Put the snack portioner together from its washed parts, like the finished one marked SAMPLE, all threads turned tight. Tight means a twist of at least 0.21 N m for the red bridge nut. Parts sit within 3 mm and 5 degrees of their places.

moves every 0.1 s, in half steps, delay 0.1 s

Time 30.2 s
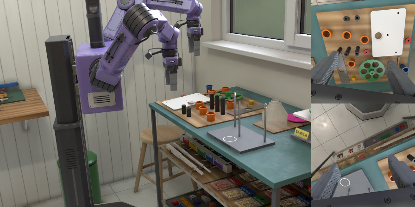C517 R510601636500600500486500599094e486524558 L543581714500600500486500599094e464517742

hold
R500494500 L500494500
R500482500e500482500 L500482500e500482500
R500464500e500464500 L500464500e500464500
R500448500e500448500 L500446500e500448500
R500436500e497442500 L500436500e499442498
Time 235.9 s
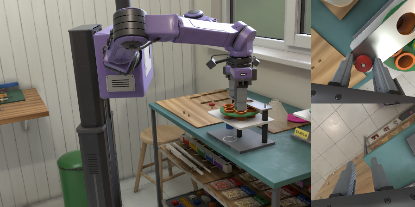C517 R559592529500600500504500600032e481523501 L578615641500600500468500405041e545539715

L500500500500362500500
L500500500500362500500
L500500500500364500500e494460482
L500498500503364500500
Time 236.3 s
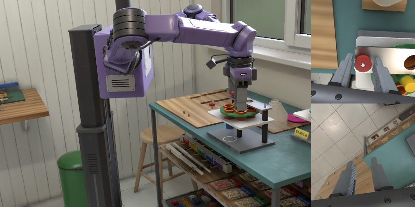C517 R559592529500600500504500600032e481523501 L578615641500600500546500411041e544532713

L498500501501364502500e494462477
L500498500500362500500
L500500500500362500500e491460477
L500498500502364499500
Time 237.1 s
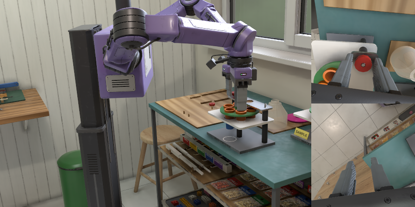C517 R559592529500600500504500600032e481523501 L578615641500600500588500548041e540518703

L500500500500364500500
L500498500500364500500e480458452
L500498500500364500500
L500500500500364500500
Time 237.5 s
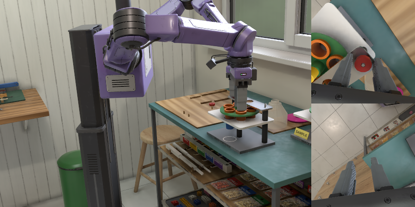C517 R559592529500600500504500600032e482523501 L578615641500600500526500597041e537510695

L500500500500364500500e476466443
L500500500502364499500
L500498500500362500500e473474443
L501498502500362500500
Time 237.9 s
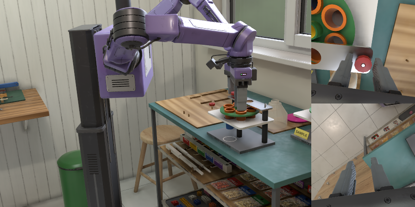C517 R559592529500600500504500600032e482523501 L578615641500600500440500580041e533505685

L500500500500364500500
L500500500500364500500e474484440
L500500500500364500500
L500498500500364500500
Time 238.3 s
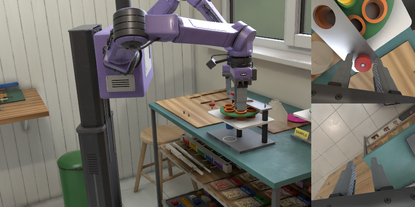C517 R559592529500600500504500600032e482523501 L578615641500600500401500513041e528502675

L501500502500364500500
L500500500500364500500e473498443
L500500500502388499500
L500498500502430499500
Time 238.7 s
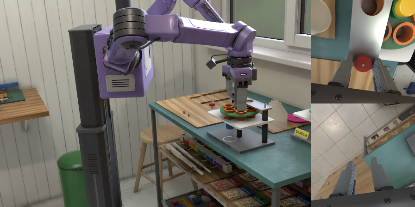C517 R559592529500600500504500600032e482523501 L578615641500600500414500448041e523501665

hold
hold
hold
hold
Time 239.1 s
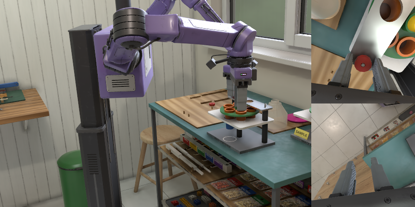C517 R559592529500600500504500600032e482523501 L578615641500600500422500437041e522501663

L500500500498500501460
hold
hold
hold
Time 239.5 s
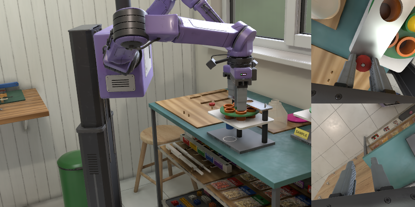C517 R559592529500600500504500600032e481523501 L578615641500600500422500437029e522501663

L500500500500508500500
L500500500500546500500
L500500500500588500500
L500500500500620500500e528502556
L500500500498632501500
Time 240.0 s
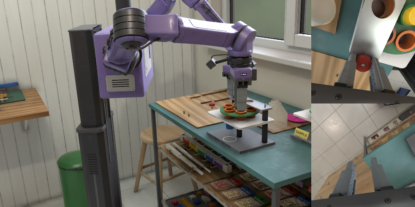C517 R559592529500600500504500600032e481523501 L578615641500600500407500464029e525501668

L500500500498634501500
L500500500498636501500
L500500500498636501500
L500500500498636501500e531520567
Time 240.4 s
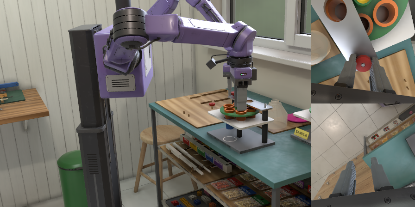C517 R559592529500600500504500600032e481523501 L578615641500600500409500540029e529502678

L500500500498636501500
L500500500498636501500e532530568
L500500500500636503500
L500500500501636502500e529538563
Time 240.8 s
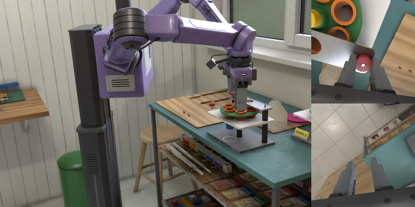C517 R559592529500600500504500600032e481523501 L578615641500600500465500594029e534506689

L500500500500638500500
L500500500500638500500
L500500500498636501500
L500500500498636501500e521546549
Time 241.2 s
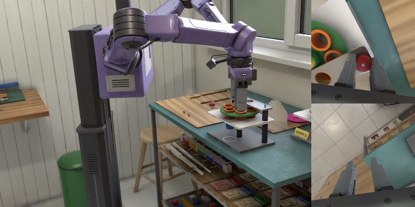C517 R559592529500600500504500600032e481523501 L578615641500600500543500590029e538513698

L500500500500636500500
L500500500500636500500e518550546
L500500500500636500500
L500500500500636500500
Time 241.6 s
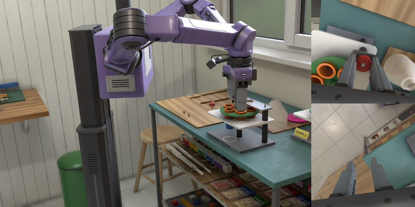C517 R559592529500600500504500600032e481523501 L578615641500600500595500532029e541521706

L500500500500638500500e513548532
L500500500500638500500
L500500500500638500500
L500500500498636501500e509546523
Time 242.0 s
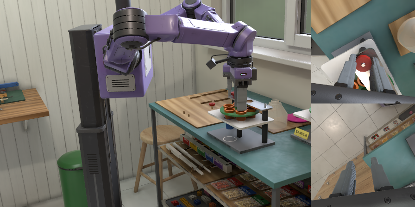C517 R559592529500600500504500600032e481523501 L578615641500600500589500454029e543528710

L500500500500636500500
L500500500500636500500e507546520
L500500500500636500500
L500500500501638502500
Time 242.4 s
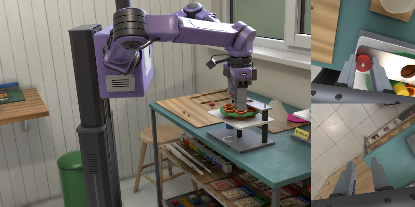C517 R559592529500600500504500600032e481523501 L578615641500600500519500402029e544535714

L500500500501638502500e505542514
L500500500501638502500
L500500500500636500500
L500500500500636500500e503540508
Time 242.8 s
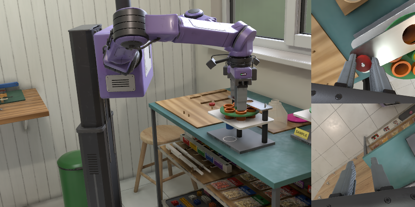C517 R560592529500600500504500600032e482523501 L578615641500600500443500418029e545542716

L500500500500636500500
L500500500500630500512
L500500500500594500500
hold
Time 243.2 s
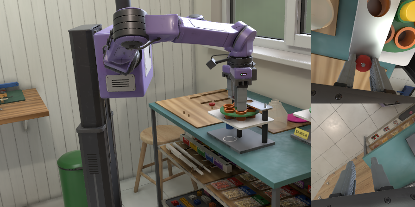C517 R559592529500600500504500600032e482523501 L578615641500600500404500471041e545547717

hold
L500500500500496500500
L500500500500456500500e500494497
L500500500500414500500
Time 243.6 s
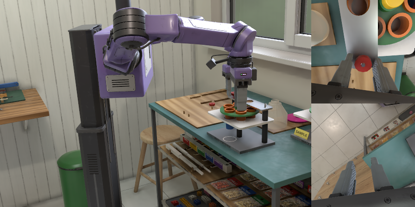C517 R559592529500600500504500600032e482523501 L578615641500600500402500478041e545547717

L498500501500382500500
L498500501500368500500e498468494
L498500501500364500500
L500500500500362500500
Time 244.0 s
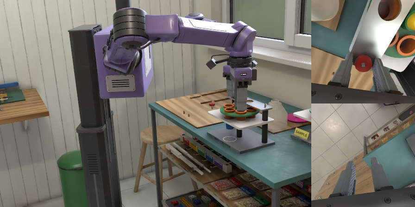C517 R559592529500600500504500600032e481523501 L578615641500600500433500425041e545542716

L500500500500362500500e498464487
L500498500500362500500
L500498500500364500500e496466488
L500500500500364500500
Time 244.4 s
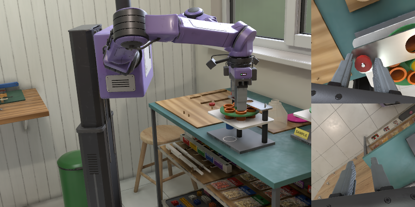C517 R559592529500600500504500600032e481523501 L578616641500600500508500400041e544536714

L500500500500364500500
L500500500500362500500e493460480
L500498500501362502500
L500500500501362502500
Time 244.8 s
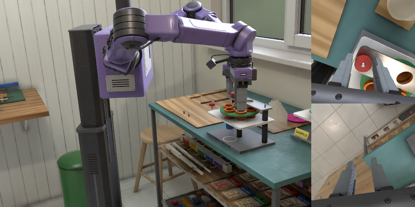C517 R559592529500600500504500600032e481523501 L578616641500600500583500444041e543529711

L501498502500364500500e491458474
L501500502502364499500
L498500501500364500500e489460471
L498500501500364500500
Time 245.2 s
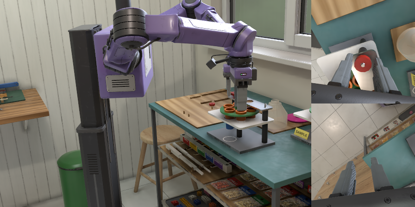C517 R559592529500600500504500600032e482523501 L578616641500600500598500520041e541521706

L500498500500364500500
L500498500500362500500e482456458
L500498500500362500500
L501500502500364500500
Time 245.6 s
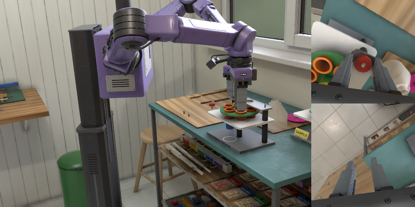C517 R559592529500600500504500600032e481523501 L578615641500600500562500579041e539514699

L501500502501364502500e480462448
L500500500501364502500
L500500500500364500500e477468445
L500498500502364499500
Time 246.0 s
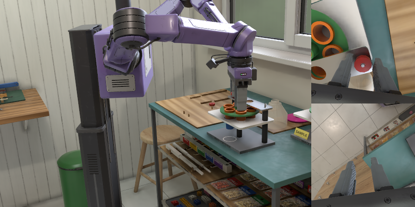C517 R559592529500600500504500600032e482523501 L578616641499600500487500599041e535507689

L500498500502364499500
L500498500500362500500e472476441
L500500500500362500500
L501500502500364500500
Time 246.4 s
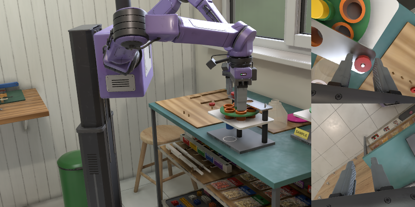C517 R559592529500600500504500600032e482523501 L578615641499600500414500550041e530503679

L501500502502364499500e472488441
L500500500502364499500
L500500500502364499500
L500500500500372500500
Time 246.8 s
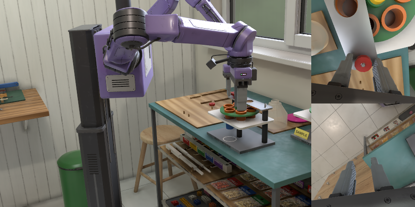C517 R559592529500600500504500600032e482523501 L578616641500600500401500483041e525501669

L500498500500408500500
hold
hold
L500502500500496500500
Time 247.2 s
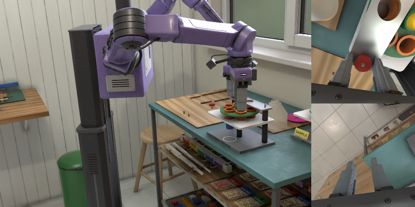C517 R559592529500600500504500600032e482523501 L578615641500600500422500438041e523501664

hold
L500500500
L500500500500500500460
hold
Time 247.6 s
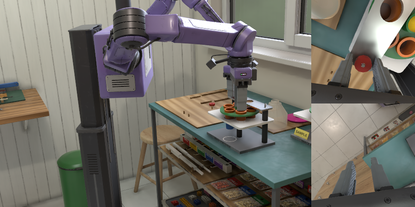C517 R559592529500600500504500600032e482523501 L578615641500600500422500437039e523501664

hold
hold
L498500501500524500500
L498500501500568500500e515498534
